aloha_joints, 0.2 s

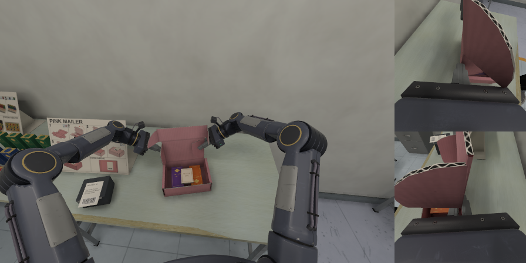R joints 13 54 15 66 22 65 -105, 604 -96 176, 1 78 -62, 100 0 2, 7. L joints 19 55 25 65 11 63 -99, 608 102 175, 2 -77 -64, -100 -1 -2, 0. Torso joints 515. Base. Camera 58 -11 757, 75 -10 -66, -13 -99 0
[0.325, 0.963, 0.435, 1.142, 0.191, 1.104, -1.731, 0.00, 0.235, 0.936, 0.257, 1.157, 0.377, 1.126, -1.838, 0.06, 0.515, 0.000, 0.000, 0.000]

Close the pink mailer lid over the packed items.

[0.343, 0.930, 0.465, 1.248, 0.206, 1.009, -1.781, 0.00, 0.235, 0.895, 0.277, 1.267, 0.388, 1.014, -1.881, 0.00, 0.515, 0.000, 0.000, 0.000]
